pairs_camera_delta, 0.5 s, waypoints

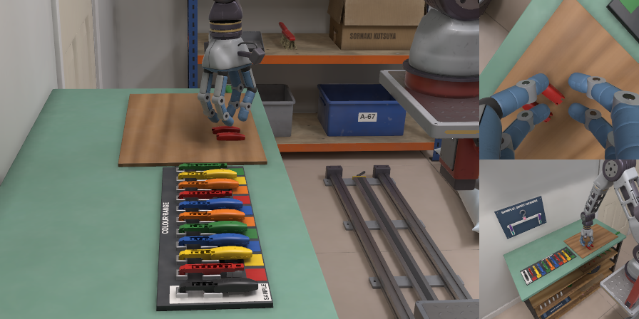R -21 -86 1373, 3 94 33, -68 26 -68, 19, tips 19 -18 147, 18 18 147, -18 18 147, -18 -19 147. Base. Camera 511, 2 -92 -38

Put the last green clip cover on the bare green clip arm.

position x=-1 y=-77 z=+188 rotation rx=-1.4 ry=+23.6 rz=+8.6 grip=+1 index index_x=+0 index_y=+0 index_z=+0 middle middle_x=+0 middle_y=+0 middle_z=+0 ring ring_x=+0 ring_y=-1 ring_z=+0 | base forward=+0 left=+0 turn_left=+0.0
